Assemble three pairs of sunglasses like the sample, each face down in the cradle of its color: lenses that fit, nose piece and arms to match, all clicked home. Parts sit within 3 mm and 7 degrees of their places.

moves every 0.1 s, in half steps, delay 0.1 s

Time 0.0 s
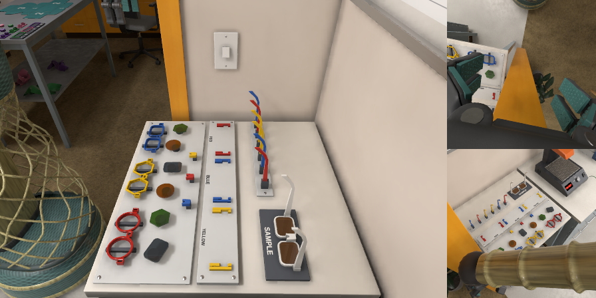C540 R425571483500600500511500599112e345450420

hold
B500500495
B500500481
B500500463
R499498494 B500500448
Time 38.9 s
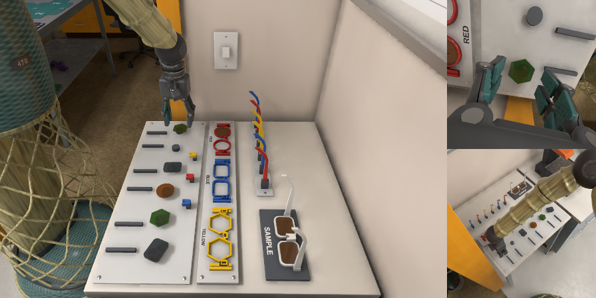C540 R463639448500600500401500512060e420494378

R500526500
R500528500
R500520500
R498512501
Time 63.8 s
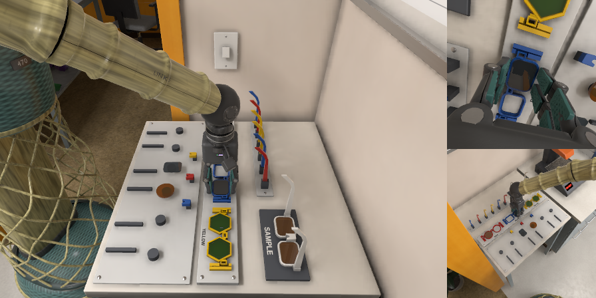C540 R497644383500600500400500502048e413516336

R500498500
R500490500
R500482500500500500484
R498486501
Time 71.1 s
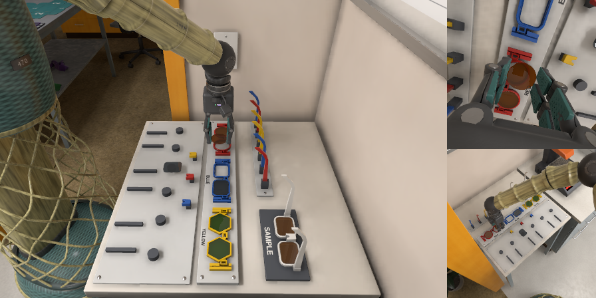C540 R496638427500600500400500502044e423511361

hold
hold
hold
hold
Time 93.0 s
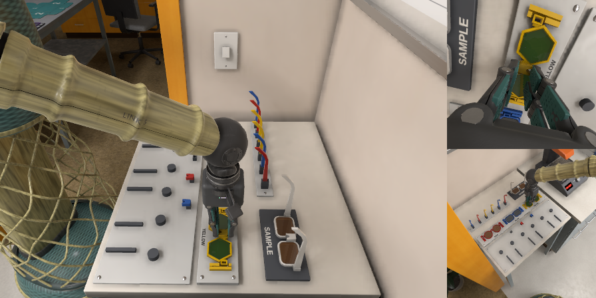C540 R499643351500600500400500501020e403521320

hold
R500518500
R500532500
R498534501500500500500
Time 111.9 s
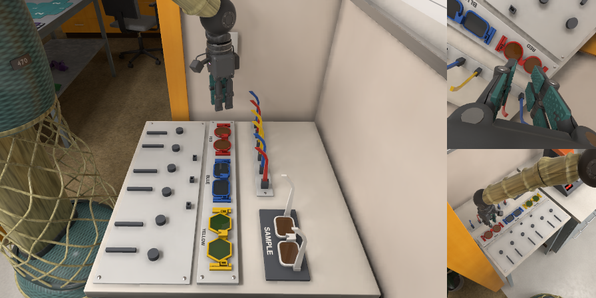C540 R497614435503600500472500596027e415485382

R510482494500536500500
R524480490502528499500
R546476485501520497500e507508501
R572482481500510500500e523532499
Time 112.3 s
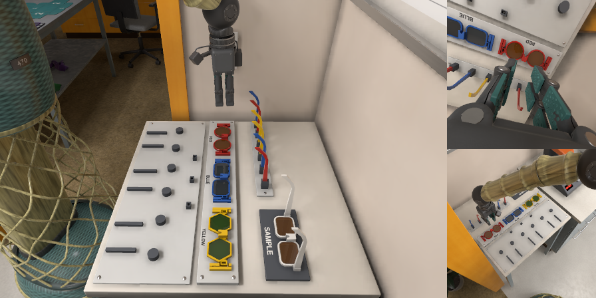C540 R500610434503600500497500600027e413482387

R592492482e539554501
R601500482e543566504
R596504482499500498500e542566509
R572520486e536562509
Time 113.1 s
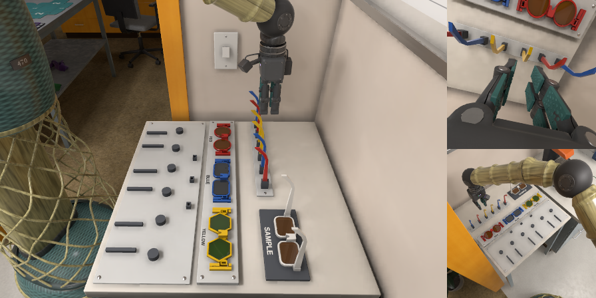C540 R530615428503600500502500600027e428505389

R498566501
R500562500
R498560501e514534498
R500546500
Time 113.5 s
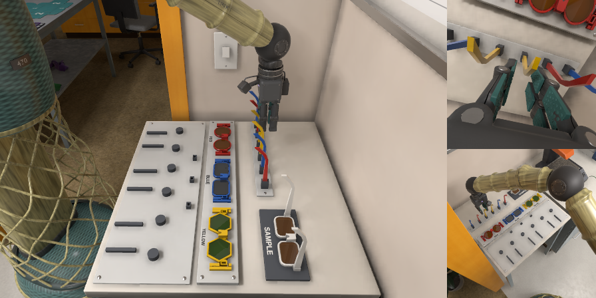C540 R530629428503600500502500600027e431512390

R500530500
R500512500
R498504501
hold
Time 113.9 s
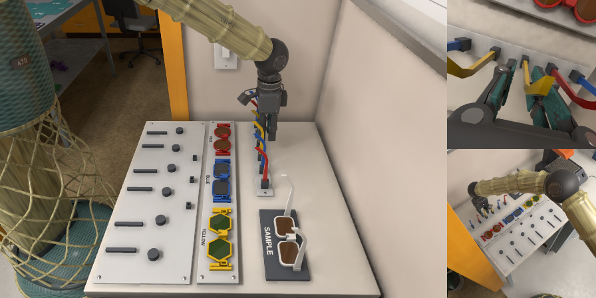C540 R530636428503600500502500600027e433517390

hold
hold
hold
R500498500500500500473
hold
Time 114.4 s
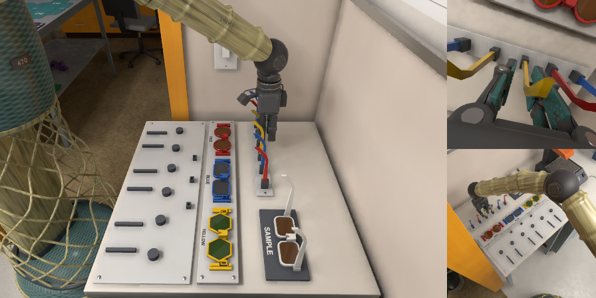C540 R530637428504600500502500600027e433516390

hold
hold
hold
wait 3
R500492500
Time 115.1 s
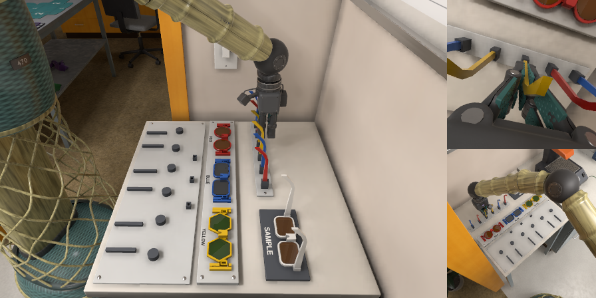C540 R530636428504600500502500600004e433516390

R503480501
R503466501
R500456500
R498440501
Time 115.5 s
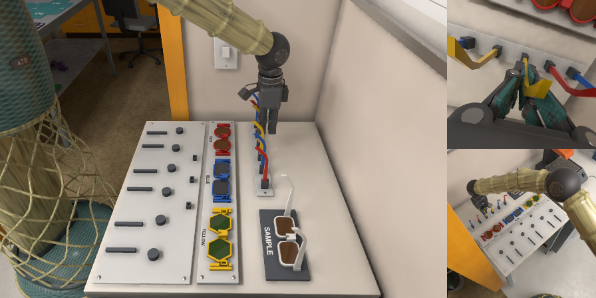C540 R530631428503600500502500600004e432514390

R494426500
R480418499e473446487
R461422501e466436481
R430446498e457424479
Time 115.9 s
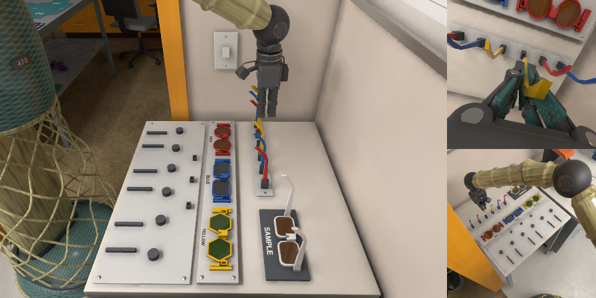C540 R527616428504600500502500600004e427504388

R410474492e453424474
R422492458e459446458
R454498419e469472439
R479502396e477492429
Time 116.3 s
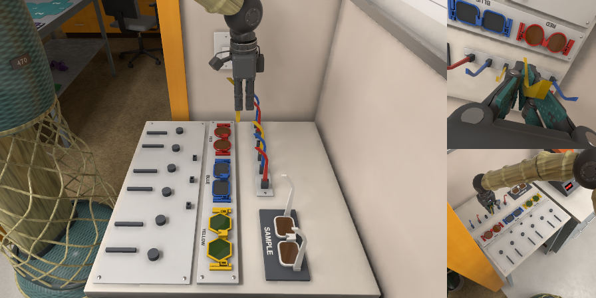C540 R511610422505600500502500600004e417489382

R494504390e482502430
R496500391499500503500e483506431
R495500392
R496500391
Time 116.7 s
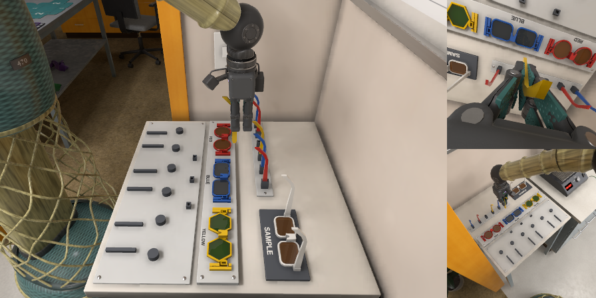C540 R509610398503600500502500600004e413488367

R498500390
R498498390e479512437
R497498393e479516437
R496500391499500503500e478516442
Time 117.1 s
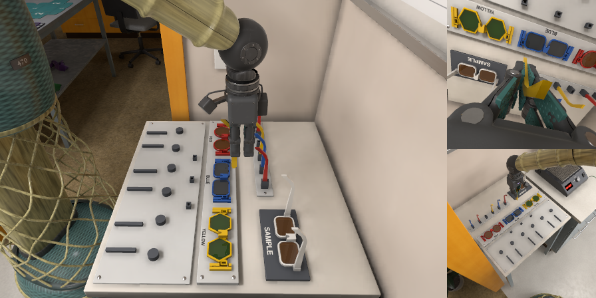C540 R509610374503600500502500600004e408490353

R496500391e480518446
R498500390e481520447
R497500393e479520450
R497502393e482522451
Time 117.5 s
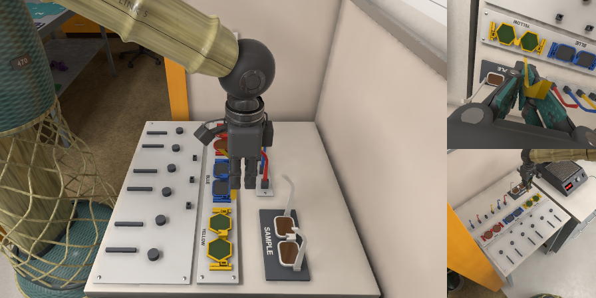C540 R508610350501600500502500600004e403494340

R496512400e486528456
R498536427
R499556461
R501552487
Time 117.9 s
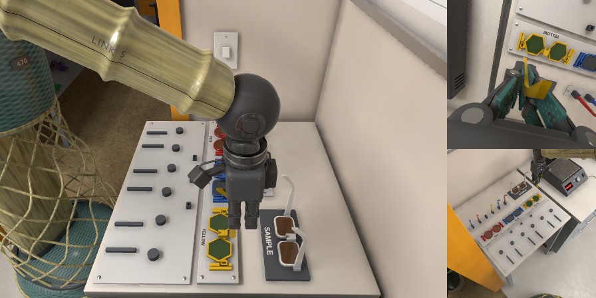C540 R507616331501600500502500600004e401500331

R500536500
R499516503
hold
hold
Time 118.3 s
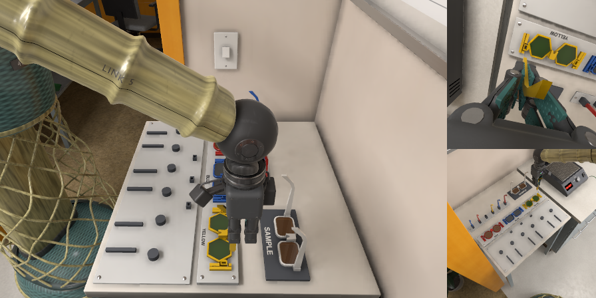C540 R507622330502600500502500600004e403505330

hold
R490516502
R482530503499500498500
R479538502
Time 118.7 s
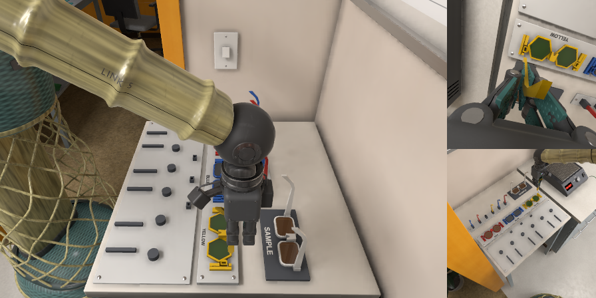C540 R506625330502600500502500600004e403505330

R481534501
R487528501
R496520500499498498500
R498516501e501510493
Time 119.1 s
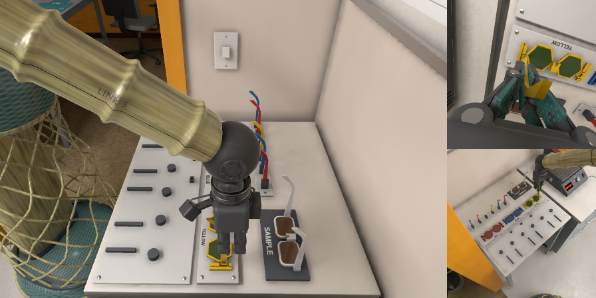C540 R503632330503600500502500600004e402506329

R499516503500500500500
hold
hold
hold
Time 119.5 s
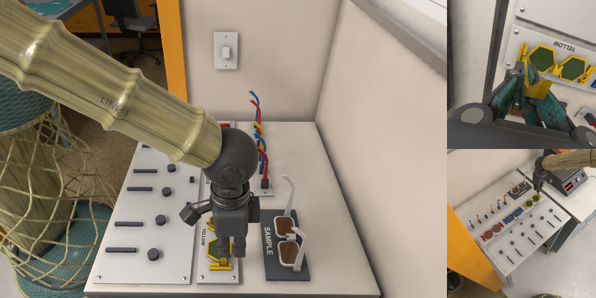C540 R503634330503600500501500600004e403508328

R498518501
R498532501
R499534503
R498532501
R498514501
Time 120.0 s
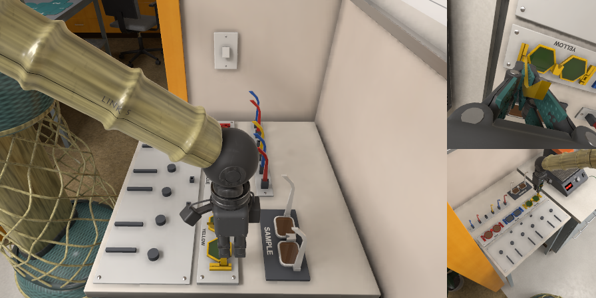C540 R503635330503600499501501600004e404508329

R498498501
R498494501
hold
hold
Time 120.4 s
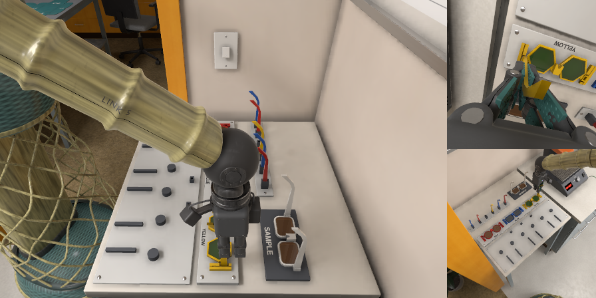C540 R503634330503600499501501600004e403507329

hold
hold
R500502500
R500504500500500500519
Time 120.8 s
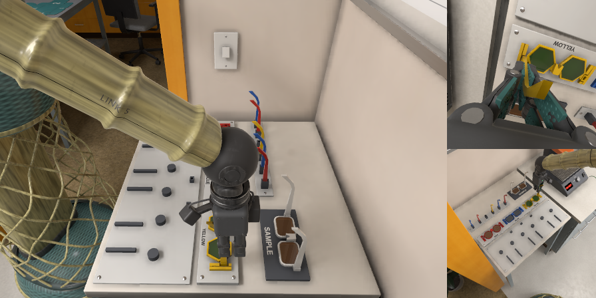C540 R503634330503600499501501600004e403507329

R499504503
hold
hold
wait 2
R504482500
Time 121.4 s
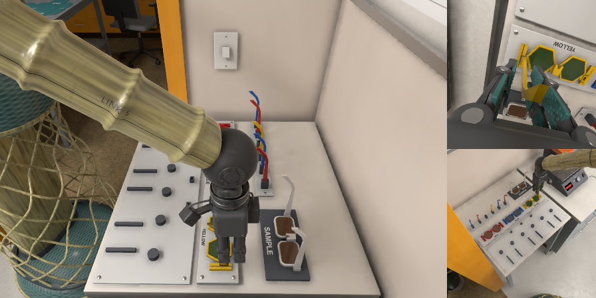C540 R503635331503600499501501600025e403507329

R506462500
R509434501e484476498
R513412501
R518400501
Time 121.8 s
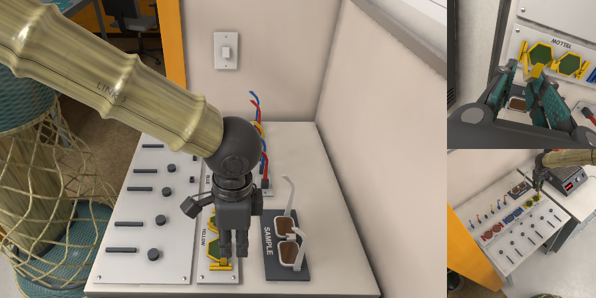C540 R504627330503600499501501600025e401504329

R520400507
R520428537
R523458571e512480534
R525486593
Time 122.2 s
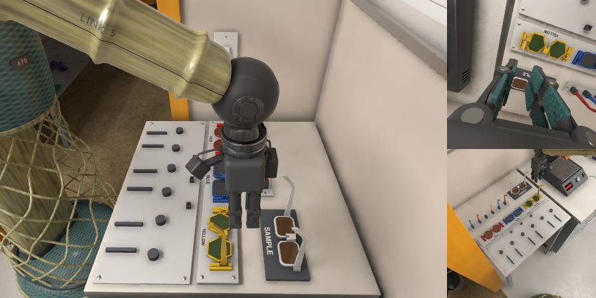C540 R508607334503600500501500600025e399496332

R527498603
R524502605
R522500606e530496552
R523500608e530500552
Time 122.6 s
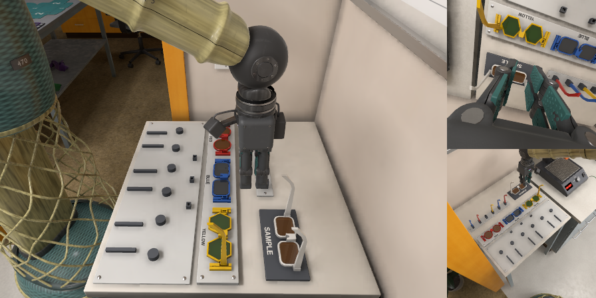C540 R513606355503600499501501600025e405494344

R524502605502500499500
R526504606
R524502607
R522502606e531508561
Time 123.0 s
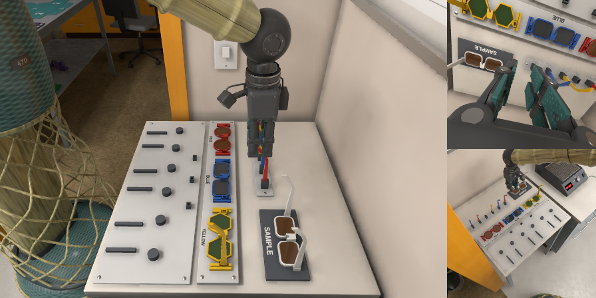C540 R519606378503600500501500600025e412494357

R523502603e529510560
R525502602e528512562
R524504600e526514563
R519516583e526520552
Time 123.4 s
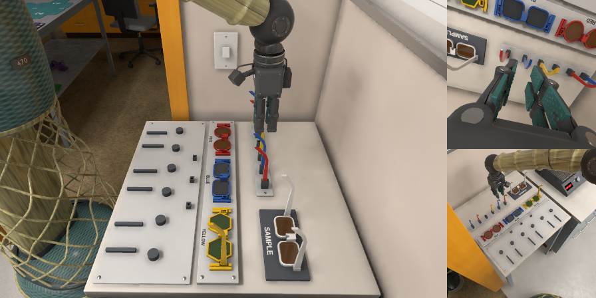C540 R524606400503600500501500600025e419496371

R514532559502502499500e524526538
R510552529e521532519
R507566508e520538507
R506570500e520540501
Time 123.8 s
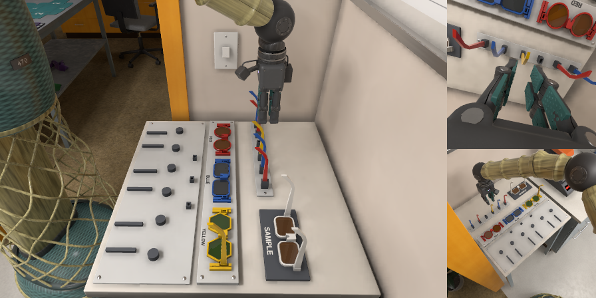C540 R528613414503600500502500600025e424501380

R506570500e520540502
R504568500e519540503
R504562500e517538504
R504548500e512530504
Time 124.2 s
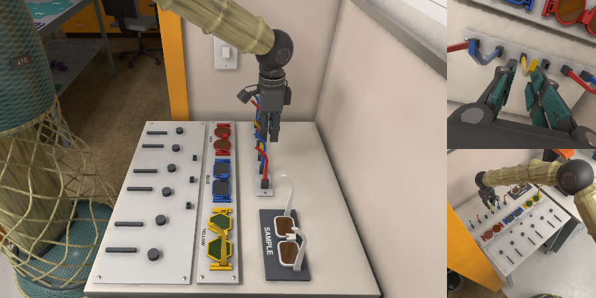C540 R529629414503600500502500600025e429511380

R502532499e508520503
R500514500e503508501
Re500500500
hold
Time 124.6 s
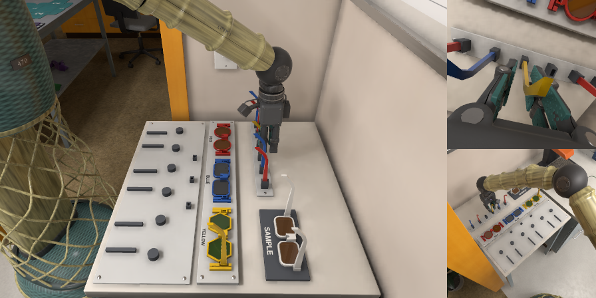C540 R530636414503600500502500600025e431516381

hold
R500500500500500500475
hold
hold
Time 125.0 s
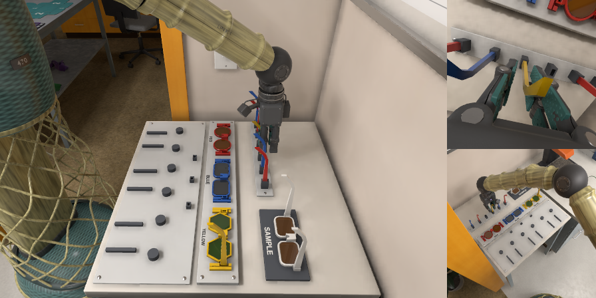C540 R530636414503600500502500600020e431515381

hold
hold
hold
R500490500
R503480501
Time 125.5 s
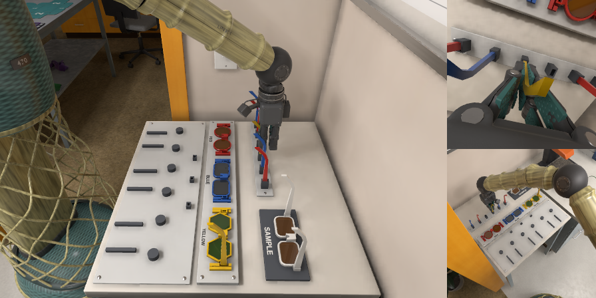C540 R530636414503600500502500600004e431515381

R503466501
R500456500
R500440500
R496428500e482462492
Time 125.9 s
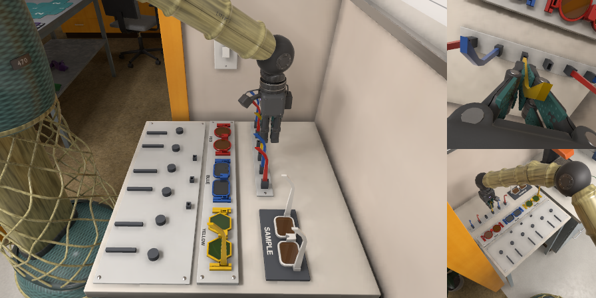C540 R530628414503600500502500600004e430512381

R485418500e474448489
R467422498e467438488
R441446492e457430479
R420474479e453434465
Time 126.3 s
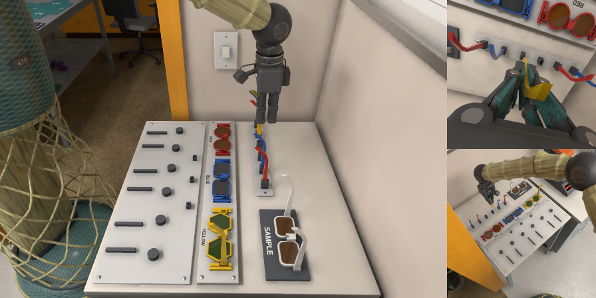C540 R525612414504600500502500600004e424500379

R434492445e460456449
R462498412499498503500e470482437
R480502394
R486502391500500504500
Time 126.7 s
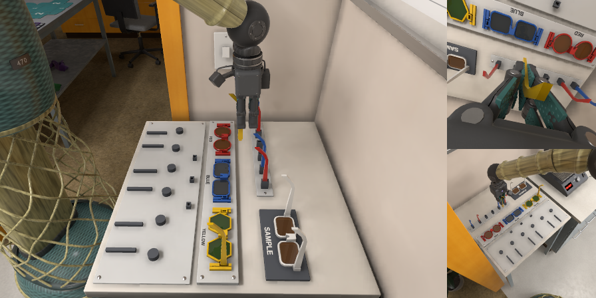C540 R513610400504600500501500600004e415490369

R485500394
R483500397e474506437
R483506397e476510436
R487516404499498503500
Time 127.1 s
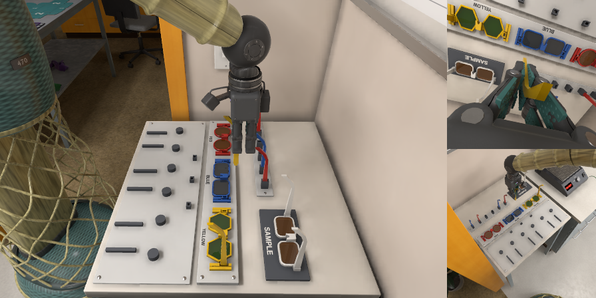C540 R509610377502600500501500600004e409490355

R492538434
R495556467
R499550492
R500536500
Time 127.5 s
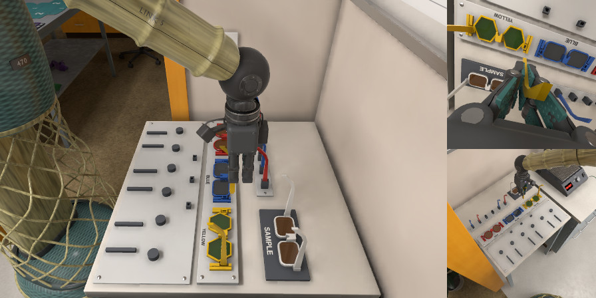C540 R508619364501600500500500600004e408495346

R500516500
R500504500
hold
hold
R490514502501502497500
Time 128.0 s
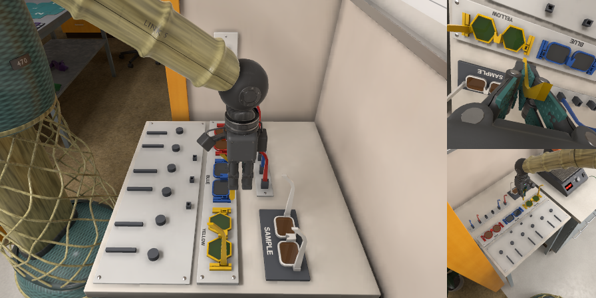C540 R508623364501600500501500600004e410497347

R480532499
R476538499500500496500e497506486
R479534502500500496500
R486528502
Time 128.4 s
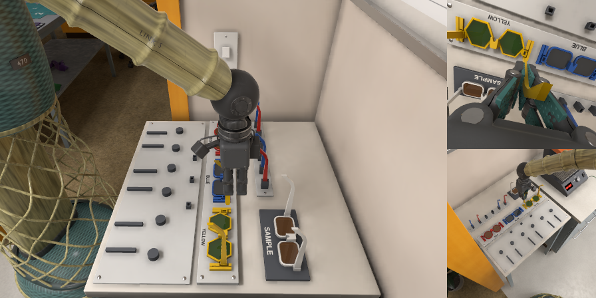C540 R505628364503600500501500600004e409498345

R494522500
R498518501
R500516500
R500510500
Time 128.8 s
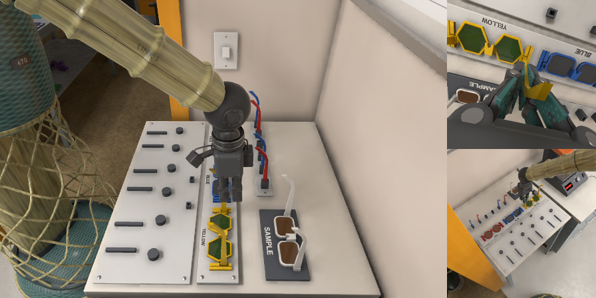C540 R503633364504600500501500600004e410499345

hold
hold
R500518500
R500532500
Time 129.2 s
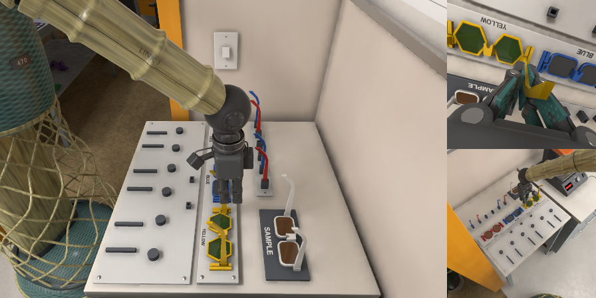C540 R503634364504600500502500600004e410500345

R498536501
R498532501
R498516501
R497500499
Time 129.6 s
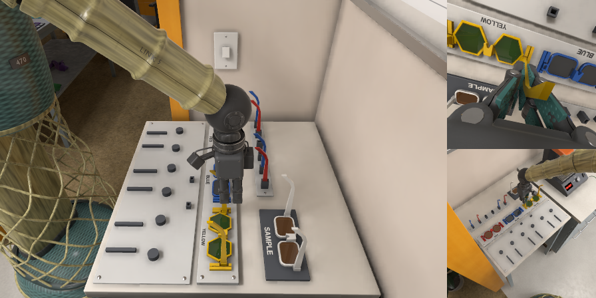C540 R503634364503600500502500600004e411501345

R498496501
hold
hold
R500496500
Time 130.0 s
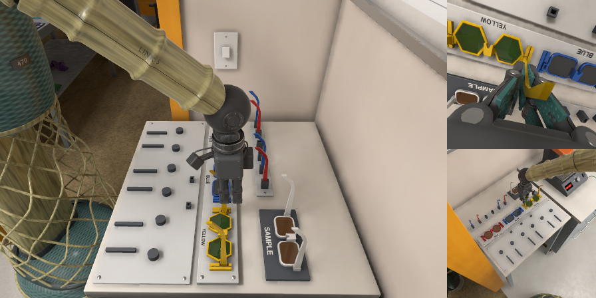C540 R503634364504600500502500600004e410500345

hold
R500496500
R500488500
R501478502
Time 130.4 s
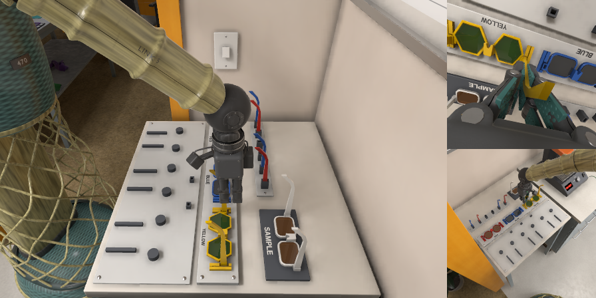C540 R503634364504600500502500600004e410499345

R499484503
hold
R500500500
hold
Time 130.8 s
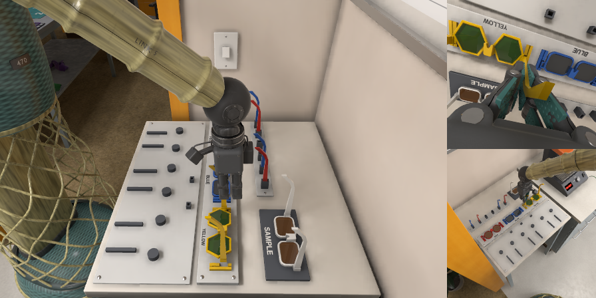C540 R503631364504600500502500600004e409498345

hold
hold
R500504500
R500510500
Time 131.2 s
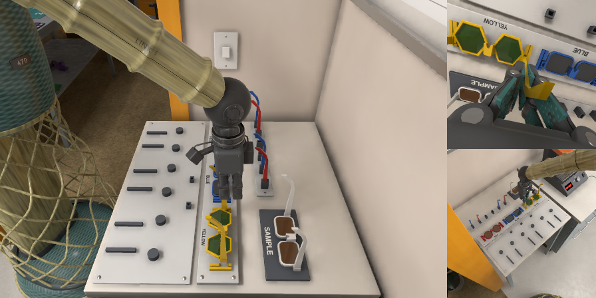C540 R503631364504600500502500600004e409498345

R500512500e502510495
R500510500
R498510501
R498508501500500500519
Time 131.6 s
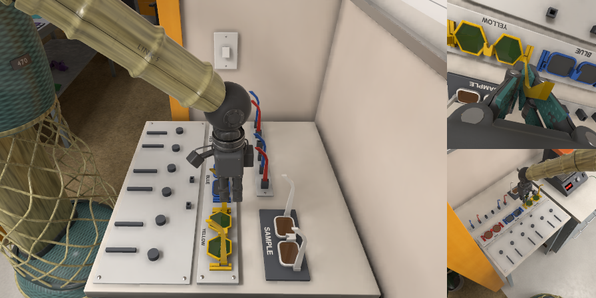C540 R503633364504600500501500600004e410500344

R501506502
hold
hold
hold
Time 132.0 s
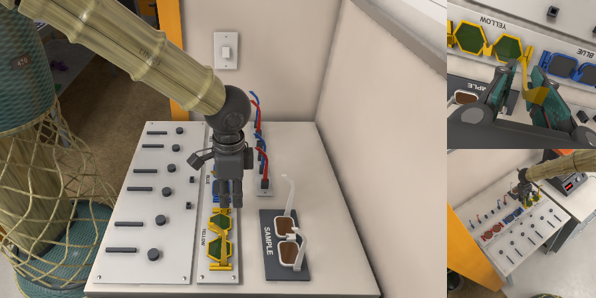C540 R503635364504600500501499600025e410500345

hold
R502482499
R506460500
R511432500
R513412501
